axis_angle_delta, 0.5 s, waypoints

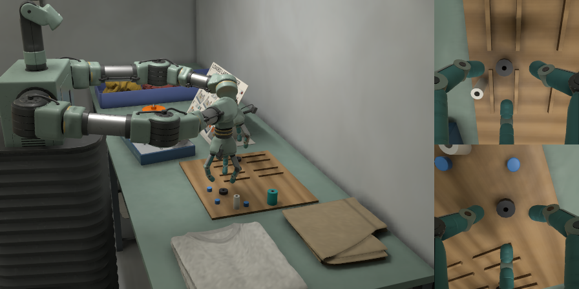R 606 -52 79, 0 0 -100, -70 71 0, 61, tips 0 -39 147, 33 19 146, -33 19 146. L 692 201 91, 20 4 -98, 65 -75 10, 61, tips 0 39 146, 33 -19 146, -34 -19 146. Base. Camera 415 -1596 866, 10 91 -40, 99 -11 0

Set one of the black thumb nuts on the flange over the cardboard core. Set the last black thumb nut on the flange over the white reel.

right position: 0.0 0.0 -2.4; gripper: 5.2; thumb: 0.0 0.5 0.0; index: -0.3 -0.2 0.0; middle: 0.3 -0.2 0.0
left position: 0.1 0.2 -2.6; rotation: -0.42 0.64 0.65 4.0; gripper: 5.4; thumb: 0.0 -0.3 0.0; index: -0.3 0.1 0.0; middle: 0.3 0.2 0.0
base: 0.0 0.0 0.0
